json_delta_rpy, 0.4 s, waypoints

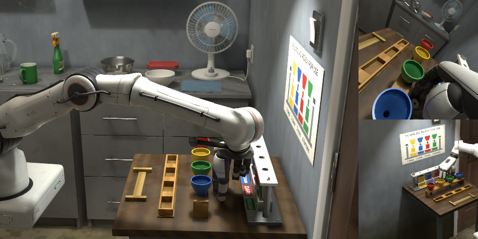R 723 -12 28, -5 1 -100, -9 100 2, 34, tips 21 39 176, 34 94 178, 8 94 178, -14 58 94, -30 55 85. Base. Camera 754 -1206 694, -12 93 -35, 99 13 1

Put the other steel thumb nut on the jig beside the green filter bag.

{"arm": {"position": {"x": -0.2, "y": 0.3, "z": -7.8}, "rotation": {"roll": 0.0, "pitch": -0.4, "yaw": -0.1}, "thumb": {"thumb_x": -0.7, "thumb_y": -0.8, "thumb_z": 0.0}, "index": {"index_x": -0.2, "index_y": 0.7, "index_z": 0.6}, "middle": {"middle_x": -1.3, "middle_y": 0.3, "middle_z": 0.9}, "ring": {"ring_x": 0.0, "ring_y": 0.0, "ring_z": 0.1}, "little": {"little_x": 0.3, "little_y": 0.1, "little_z": 0.1}}, "base": {"forward": 0.1, "left": 0.1, "turn_left": 0.0}}
